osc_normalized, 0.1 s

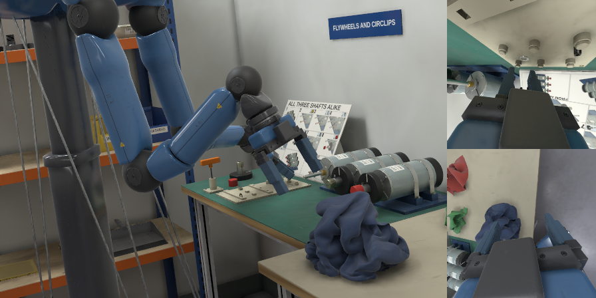R 506 -306 260, 43 -9 -90, -65 -72 -24, 94. L 410 610 49, 71 7 -71, -10 100 0, 31. Camera 595 -1547 562, -19 97 -18, 98 17 -11

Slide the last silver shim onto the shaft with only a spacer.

[0.000, 0.000, 0.000, 0.000, 0.000, 0.000, -1.00, -0.001, 0.001, -0.003, 0.000, 0.000, 0.000, 0.35]
